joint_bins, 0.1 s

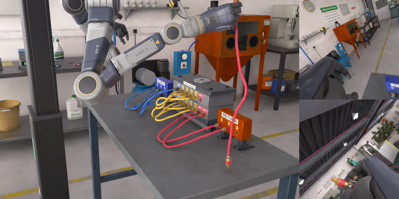R joints -62 -31 97 121 24 -13 93, 456 -440 1437, 94 29 16, 24 -93 28, 5, tips 19 32 125, 19 59 126, 7 45 63, -10 43 56, -22 42 51. L joints -5 34 65 116 5 -83 -25, 448 470 1243, 42 1 -91, -72 -61 -34, 19, tips 15 -23 124, 15 -71 126, 7 -44 74, -10 -41 66, -22 -39 59. Torso joints 835. Base. Camera -255 -1199 1445, 44 84 -31, 89 -46 0

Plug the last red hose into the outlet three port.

124 130 130 127 127 129 128 0 128 128 128 128 128 128 128 128 128 128 128 128 128 128 128 128 128 128 128 128 128 128 52 128 128 128 128 128 128 128 128 128 128 128 128 128 128 128 128 128 128 128
